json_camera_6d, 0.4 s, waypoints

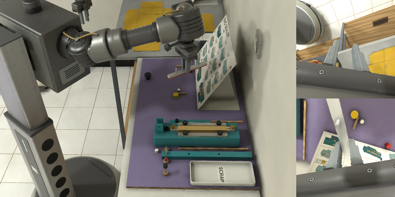R 170 -135 1643, 6 75 65, -47 -56 69, 17. L -356 -441 2060, 6 76 65, 59 -55 59, 28. Base. Camera 1973, -6 -76 -65
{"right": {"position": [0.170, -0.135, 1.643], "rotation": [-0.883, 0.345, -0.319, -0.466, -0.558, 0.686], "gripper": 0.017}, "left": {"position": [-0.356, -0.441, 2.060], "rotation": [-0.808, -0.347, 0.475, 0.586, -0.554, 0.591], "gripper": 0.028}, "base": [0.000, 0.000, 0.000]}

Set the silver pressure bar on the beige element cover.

{"right": {"position": [0.171, -0.133, 1.641], "rotation": [-0.883, 0.346, -0.318, -0.466, -0.561, 0.684], "gripper": 0.000}, "left": {"position": [-0.354, -0.441, 2.058], "rotation": [-0.808, -0.350, 0.473, 0.586, -0.555, 0.591], "gripper": 0.028}, "base": [0.000, 0.000, -0.208]}
